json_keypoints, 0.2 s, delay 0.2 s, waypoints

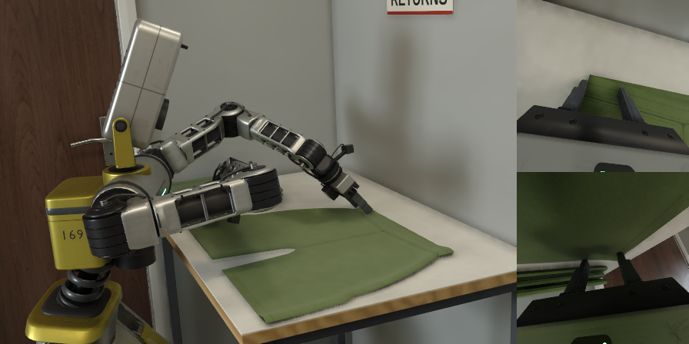R 157 268 838, -51 50 -70, -70 -71 0, 50. L 579 299 838, 61 22 -76, 35 -94 0, 56. Base. Camera 374 -1409 1389, -3 97 -25, 100 2 -7
{"right": {"points": [217.9, 208.2, 922.4, 181.7, 292.9, 837.8, 132.7, 242.9, 837.8]}, "left": {"points": [506.5, 272.2, 929.9, 592.4, 263.1, 838.4, 566.3, 334.1, 838.1]}, "base": [0.0, 0.0, 0.000]}

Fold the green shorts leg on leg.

{"right": {"points": [217.9, 208.6, 918.5, 181.9, 292.9, 833.6, 132.9, 242.9, 833.6]}, "left": {"points": [506.9, 272.3, 925.3, 592.3, 263.0, 833.3, 566.5, 334.2, 833.3]}, "base": [-0.3, 0.0, 0.000]}
